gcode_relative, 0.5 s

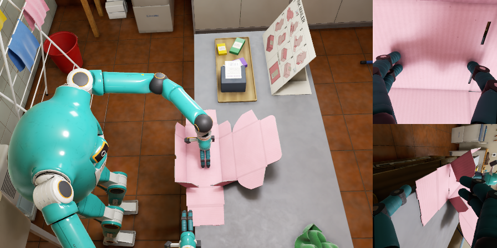R 503 -270 55, -4 82 -56, -3 56 83, 79, tips 0 -49 145, 12 48 146, -12 48 147. L 571 59 18, 0 -1 -100, -2 100 -1, 110, tips 0 64 145, 12 -63 146, -12 -63 146. Base. Camera 599 -673 1386, -7 54 -84, 100 2 -7

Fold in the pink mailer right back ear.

T1 G91 G1 X-1.6 Y7.2 Z-17.4 A0.0 B0.0 C0.0 S80.1
T2 G91 G1 X0.0 Y0.0 Z0.0 A0.0 B0.0 C0.0 S111.1
